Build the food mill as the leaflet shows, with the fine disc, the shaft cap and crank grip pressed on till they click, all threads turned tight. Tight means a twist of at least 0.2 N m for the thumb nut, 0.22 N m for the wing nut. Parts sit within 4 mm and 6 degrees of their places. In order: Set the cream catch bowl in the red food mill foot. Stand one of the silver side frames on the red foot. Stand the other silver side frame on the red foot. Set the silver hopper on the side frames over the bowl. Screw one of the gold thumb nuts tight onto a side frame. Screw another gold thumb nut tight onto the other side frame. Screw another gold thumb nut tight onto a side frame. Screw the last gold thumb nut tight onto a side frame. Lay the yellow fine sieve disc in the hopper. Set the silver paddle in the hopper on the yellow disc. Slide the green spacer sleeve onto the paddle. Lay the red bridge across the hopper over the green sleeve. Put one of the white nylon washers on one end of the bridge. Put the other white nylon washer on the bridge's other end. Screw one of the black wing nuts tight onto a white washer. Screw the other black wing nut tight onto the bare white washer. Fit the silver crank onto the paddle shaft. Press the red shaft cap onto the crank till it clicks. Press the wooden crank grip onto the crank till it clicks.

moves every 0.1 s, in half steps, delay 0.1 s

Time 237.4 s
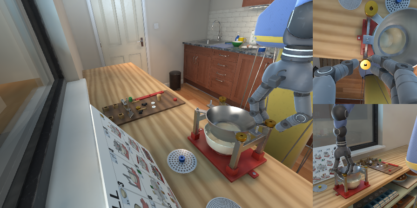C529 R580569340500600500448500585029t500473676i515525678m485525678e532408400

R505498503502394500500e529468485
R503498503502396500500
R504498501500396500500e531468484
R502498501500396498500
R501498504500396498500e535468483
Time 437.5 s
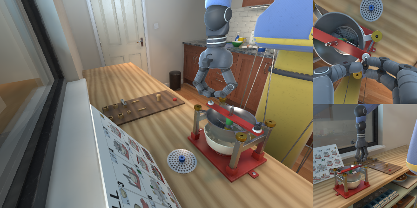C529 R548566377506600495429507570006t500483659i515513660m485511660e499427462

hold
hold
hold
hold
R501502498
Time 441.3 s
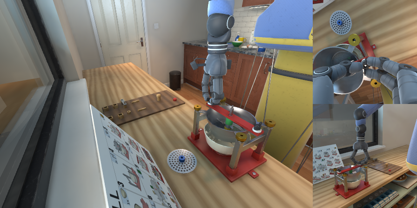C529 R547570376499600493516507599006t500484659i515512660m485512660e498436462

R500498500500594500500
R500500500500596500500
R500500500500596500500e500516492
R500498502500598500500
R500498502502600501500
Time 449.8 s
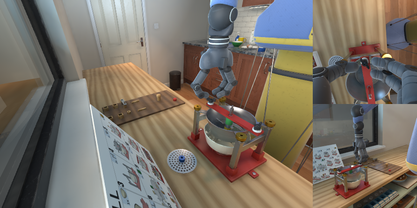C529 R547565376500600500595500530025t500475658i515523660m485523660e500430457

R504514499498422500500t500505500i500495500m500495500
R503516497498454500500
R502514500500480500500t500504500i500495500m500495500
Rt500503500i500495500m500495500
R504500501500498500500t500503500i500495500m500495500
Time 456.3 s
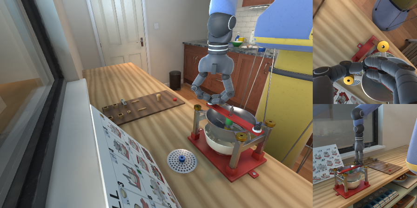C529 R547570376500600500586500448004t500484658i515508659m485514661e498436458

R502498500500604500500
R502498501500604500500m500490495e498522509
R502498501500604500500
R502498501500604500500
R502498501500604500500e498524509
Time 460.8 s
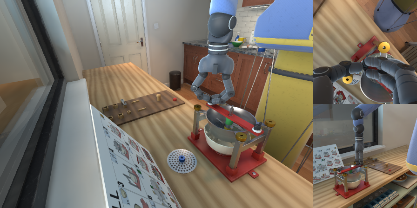C529 R547570376500600500589500453004t500484657i515509659m485513661e499437458

R504498501500602500500i500494497e494524516
R504498501500604500500
R504498501500604500500e496524511
R504498501500602500500
R504498501500600500500e496520511
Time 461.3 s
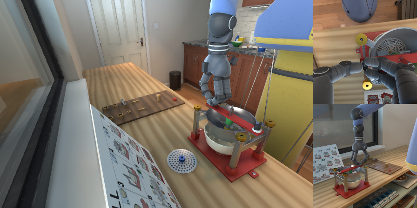C529 R547570376500600500516500401004t500484657i515509659m485513661e497442460

R504498501500598500500
R504498501500596500500t500505498i500495498m500492496e495520515
R504496501500566500500t500502499i500498499m500496498
R505490503500524500500t500499500i500501500m500501500
R504484501500494500500t500498500i500502500m500502500
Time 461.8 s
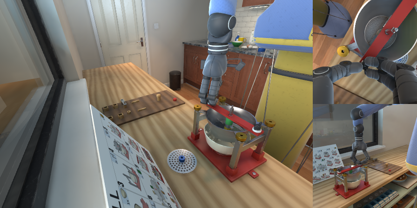C529 R547570376501600500440501420005t500484658i515509660m485514661e497447462

R504480501500478502500t500496500i500503499m500502499
R504480501499450502500t500495500i500503499m500503499e499478506
R504484501500420500500t500492500i500512500m500508499e499476506
R502490500500404500500t500495500e501478504
R501496498500402500500t500498501e502484500
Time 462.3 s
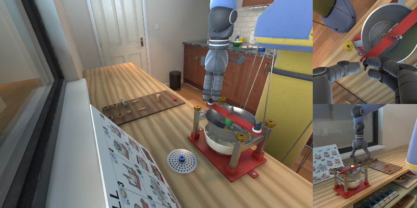C529 R547566377500600500468500405016t500478658i515515660m485519661e497442462

R501498498500400500500t500500501m500501500
R502498500500402500500e503484497
R502498500500402500500
R502496500500400500500
R504498499500398500500e503482495
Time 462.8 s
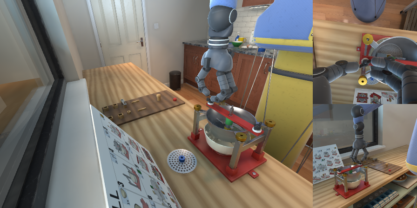C529 R547566376500600500554500416025t500476659i515523660m485523660e498437460

R504498499500398500500
R501496498500398502500
R502498500500396502500e504482493
R504498499500396500500
R504498499500398500500e505482495
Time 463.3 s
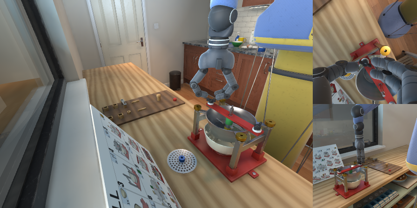C529 R547566376500600500600500493025t500476659i515523660m485523660e499432458

R504502499500398500500
R504508499500400500500e504486493
R502516500500418500500t500506500i500495500m500495500
R501516498500448500500
R504514499500476500500t500505500i500495500m500495500
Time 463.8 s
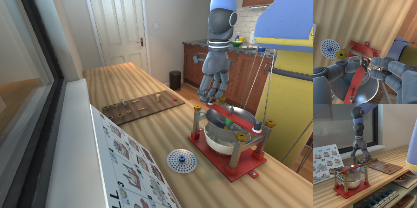C529 R547568376500600500570500571022t500477659i515522660m485522660e500428455

Rt500503500i500495500m500495500
Rt500503500i500495500m500495500
Rt500497500i500495500m500495500
Ri500495500m500495500
Ri500495500m500500499
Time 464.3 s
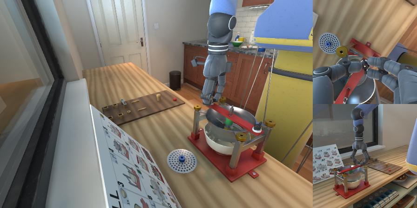C529 R547570376500600500562500578010t500481659i515514660m485515661e500429455

R502498500500502500500i500495500
R502498500500518500500t500502500i500501500m500499499
R502498500500538500500t500505499i500499499m500495499
R502498500500562500500t500508497i500497498m500493498e496512509
R502498500500578502500t500509496i500495497m500491496
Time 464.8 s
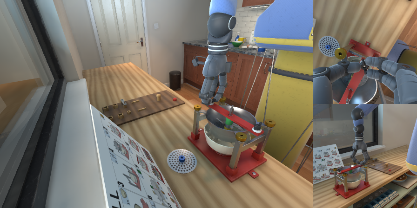C529 R547570376500600500572500570009t500481659i515510660m485514660e500430456

R504498499500586502500t500507496
R504498499500588500500t500507496i500495497m500491496
R502498500500590500500i500495498m500491496e495522512
R502498500500590500500
R504498499500590500500t500507497
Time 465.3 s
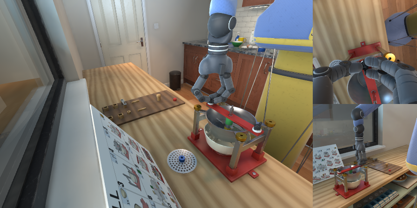C529 R547570376500600500600500501004t500483658i515508659m485513660e499435457

R502498500500590500500e495520514
R502498500500588500500
R502498500500588500500
R502498501500588500500e495522514
R502498501500586500500t500505497m500492496
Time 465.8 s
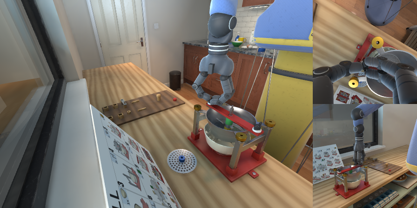C529 R547570376500600500571500429004t500484658i515508659m485513660e498440459

R502494501500556500500t500502499i500498499m500497499
R502490501500520500500t500499500i500501500m500501500
R502484501500492500500t500498500i500502500m500501500e501486504
R502478501500476500500t500496500i500503499m500502499
R504480499500446500500t500495500i500504499m500503499
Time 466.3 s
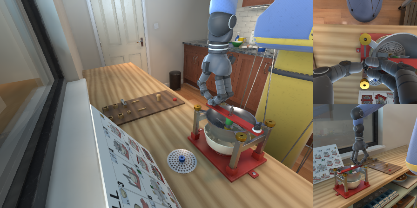C529 R547569376500600500539500408007t500483658i515510660m485516662e498441460

R504486499500418500500t500492500i500512500m500508499e502480501
R501490498500402500500t500495500e504474499
R501494498500398500500e505478495
R503498497500396500500
R502498500500396500500t500500501
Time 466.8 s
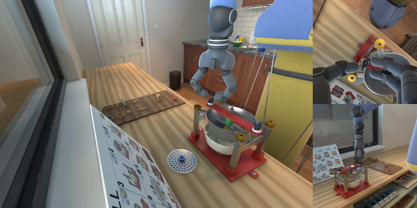C529 R547566376500600500589500455024t500475658i515522660m485523660e499435459

R502498501500398500500e504480499
R504496499500398500500
R504498499500398500500
R505498497500398500500e504482493
R504498499500396500500
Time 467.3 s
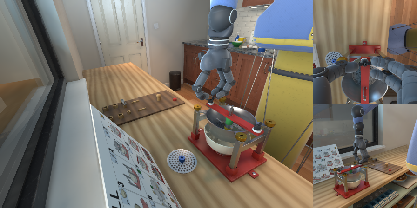C529 R547566376500600500590500544025t500475659i515523660m485523660e500430457

R502496500500396500500e506478492
R502498500500398500500
R504498501500398500500e505480495
R504504501500398500500
R504510499500404500500t500503500i500498500m500497500e504488491
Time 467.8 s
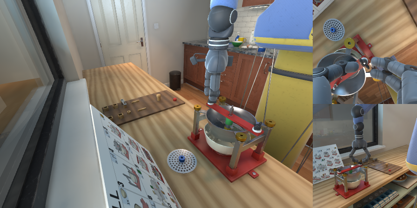C529 R547567376500600500518500598025t500475659i515523660m485523660e501424454

R504518499500428500500t500506500i500495500m500495500e502500491
R503518497498458500500m500495500e499508496
R502512500500482500500t500504500i500495500m500495500
Rt500503500i500495500m500495500
R504498501t500498500i500495500m500495500
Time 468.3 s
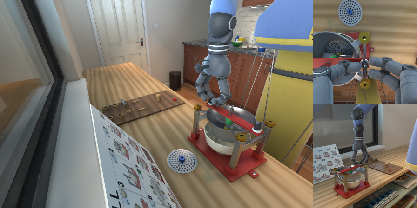C529 R547570376500600500464500593015t500481659i515518660m485518660e502423451

Ri500495500m500495499
Ri500495500m500498499
Ri500495500m500500499
R503498497500504500500i500495500
R503498497500516500500t500505498i500498499m500497499
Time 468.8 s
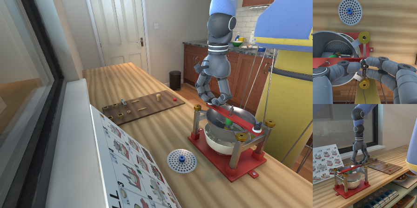C529 R547571376500600500464500593011t500479659i515510660m485514660e502423452

R504498499500528500500t500511495i500495496m500492497
R504496499500540502500t500515492i500491494m500487494
R504496499500550502500t500515491i500490493m500486492
R504498499500554500500t500513493i500490495m500486493e495512512
R504498499500554500500t500511494i500492496m500488494
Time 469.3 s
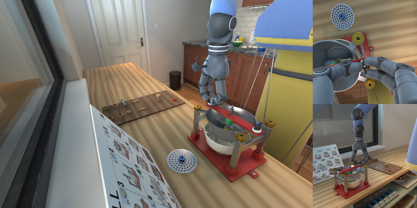C529 R547571376500600500491500600005t500483657i515508659m485513660e502426452

R504496499500552500500t500511495
R504498499500554500500
R502498500500554502500t500512493i500491495m500486493
R502498500500554502500t500511494i500492496m500487493
R502498500500552500500t500513492i500491495m500485492e496512509
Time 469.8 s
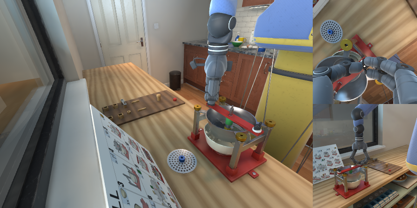C529 R547570376500600500539500592004t500483658i515507659m485514660e500429454

R502498500500552500500t500515491i500490494m500484491
R502498500500552500500i500489494m500483491
R502498500500554500500
R502498500500554500500i500490494m500483490e496514509
R502498500500554500500
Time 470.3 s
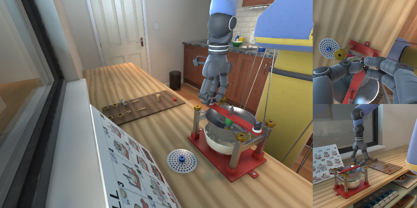C529 R547570376500600500576500565004t500483658i515507659m485514661e500432456

R502498500500554500500
R502498500500554500500
R502498501502556500500e496510509
R502498500502550500500
R502498500500536500500
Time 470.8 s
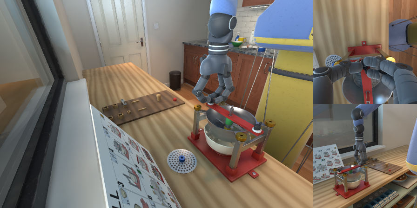C529 R547570376500600500598500522004t500483658i515506659m485515661e499435457

R502498501500524500500i500492495m500480489
R500498502500520500500
R502498501500518500500
R504498499500500500500
hold
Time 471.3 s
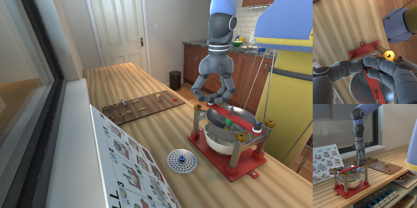C529 R547570376500600500600500499004t500483658i515505659m485516661e499436458

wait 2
R502498500
Rt500514492i500494496m500482489
Rt500506497i500497499m500491496
R502496500t500499500i500501500m500499500
Rt500498500i500502500m500501500
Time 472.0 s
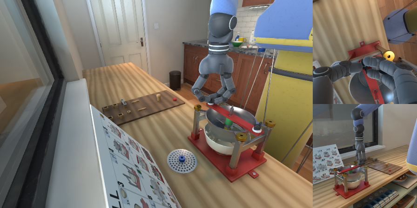C529 R547570376500600500600500502004t500483658i515505659m485516661e499436458

R502496500t500497500i500503500m500502500
R504494499t500496500i500504500m500503499
R504494499t500491500i500515500m500508498
R504494499t500495500i500515501
R504494499m500503499
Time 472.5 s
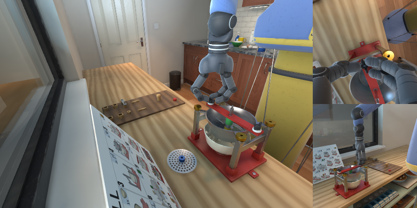C529 R547570376500600500600500502016t500477658i515512659m485521661e499436458

R504486499
R504476499i500502500
R502468500m500499500
R502470500
R504480499
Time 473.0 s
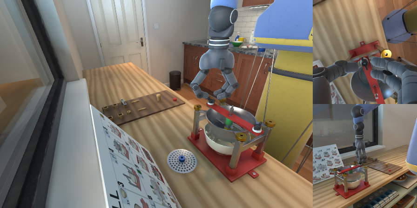C529 R547566376500600500600500502026t500475658i515523660m485524660e499433459

R504490499
hold
hold
hold
Rt500494505i500507505m500506505
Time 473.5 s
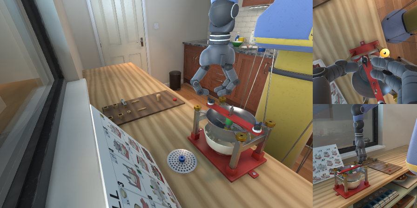C529 R547563376500600500600500502026t500475658i515523660m485524660e499432459

Rt500468514i500532514m500532514
Rt500434510i500566511m500566511
Rt500423495i500575498m500575498
Rt500440484i500561486m500561486
hold
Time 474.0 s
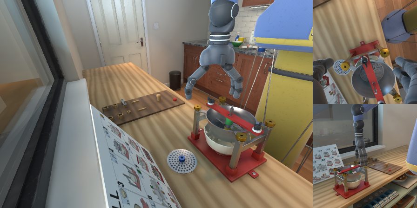C529 R547563376500600500600500502152t500401667i515595671m485596671e499432459

Rt500488493i500515492m500514492
hold
Rm500502498
R500492500
R497486503
R490482509
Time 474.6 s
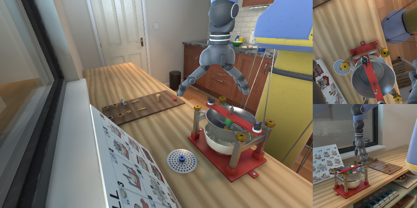C529 R547563376500600500600500502152t500381657i515619660m485617661e499432460

R481484515t500502502i500498501m500498501e497486531
R471486523500498500500t500511509i500489507m500489507
R463490527t500513511i500487508m500487509
R456494531502498500500t500512510i500489507m500489508
R451500534502496500500t500511508i500490506m500488508
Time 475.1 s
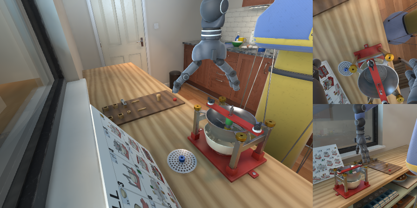C529 R540560381500600499600500503152t500390664i515610666m485609666e498429468

R449502537500496500500t500512508i500487508m500487508
R447504537500494500500t500512507i500489507m500487507e497500558
R447506537500492500500t500511504i500490506m500488504
R449506537500492500500t500510502i500491504m500489502
R449508537500492500500t500506501i500490503m500488501
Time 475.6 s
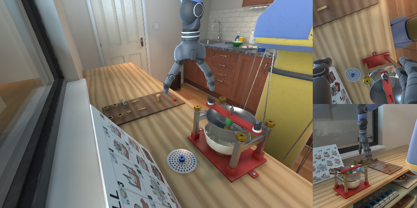C529 R526561391501600500600499508152t500408676i515594676m485590677e497428482

R449508537502492500500t500501500i500489501m500487500
R449510537502492500500t500502500i500488500m500488500
R449510537500494502500t500510500i500489500m500489500e502506543
R449512537500494502500t500511500i500489500m500488500e502504545
R447512537500492500500t500510500i500489500m500488500e503506540
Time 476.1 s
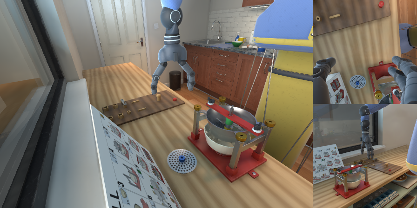C529 R512564401502600500599498515134t500417677i515576678m485571678e498431495

R447512537502492500500t500508500i500489500m500488500
R447510537500492500500t500508500i500489500m500488500
R449512537500492500500t500508500i500488500m500488500
R449512537500492500500t500509500i500488500m500488500
R451514534500492500500t500510500i500488500m500488500
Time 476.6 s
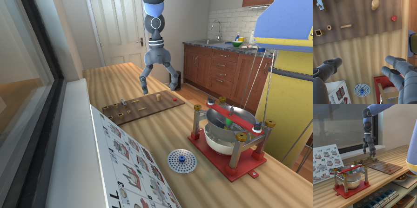C529 R498568411503600501598497522101t500432677i515559678m485552678e498432505

R449514537500492500500t500510500i500488500m500488500e504506524
R449514537502492501500t500510500i500488500m500488500
R449514535500492502500t500510500i500488500m500488500e502520526
R449516535500492500500t500510500i500488500m500488500e502540533
R450516539500492500500t500511500i500488500m500495500e502538533
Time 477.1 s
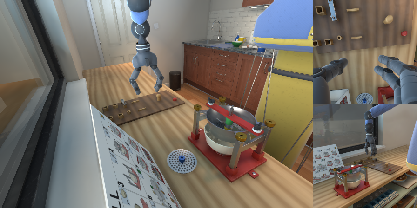C529 R484572420503600501596496529067t500447677i515541678m485534678e499434512

R449514537500492500500t500512500i500487500m500495500
R451514534500492500500t500512500i500494500m500497500
R451516534500492500500t500513500i500495500m500497500
R451516534500492502500i500499500m500499500
R451518536500492502500t500508497i500492498m500493498
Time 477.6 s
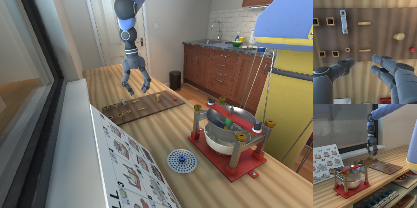C529 R470577430505600501593495536038t500466677i515526678m485525678e500440518

R451518536500494500500t500505500i500499500m500499500
R451520534500494500500t500507498i500495499m500495499e500532508
R451520534500494500500t500499501i500502501m500503501e499536506
R451520534500494502500t500500501e499528502
R453518534500496502500t500499501
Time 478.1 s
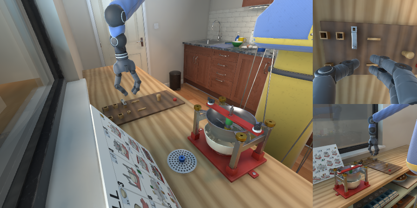C529 R456583440505600502591494542023t500475676i515522678m485521677e500446520

R458520531
R463522527i500501500
R468516522
R476514518
R486514511
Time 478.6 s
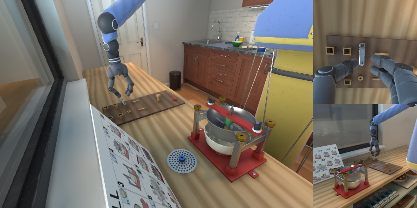C529 R445589448505600502590494544027t500474677i515524678m485524678e500449520

R493512506
R499506502
hold
hold
hold
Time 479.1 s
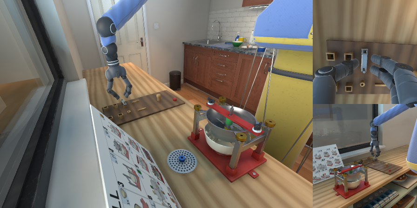C529 R442592450505600502590495544027t500474677i515524678m485524678e500451519

hold
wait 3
R504516499500498500500
R506536499
R506548501500498500500
R504542501t500504500i500495500m500496500
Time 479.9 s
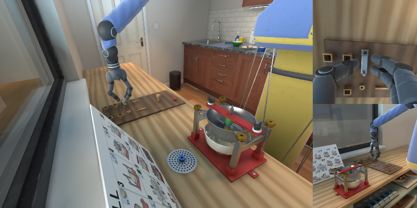C529 R442597450505600502589495544028t500474677i515524678m485524678e499453518

R502524500t500508500i500493500m500493500
R504508499t500505499i500496499m500496499
Rt500503500i500497500m500497500
R504496501i500495500m500495500
Rt500499500
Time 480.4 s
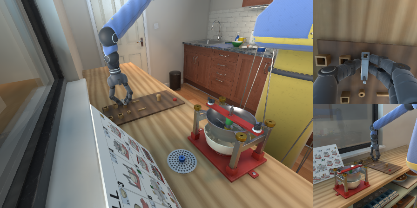C529 R442603450505600502589495545016t500480677i515519678m485519678e499457517

Rt500503499i500498499m500499499
Rt500511496i500494497m500495497
Rt500518493i500490496m500490496
R504492499t500520492i500486495m500486495
R504476499t500518492i500486494
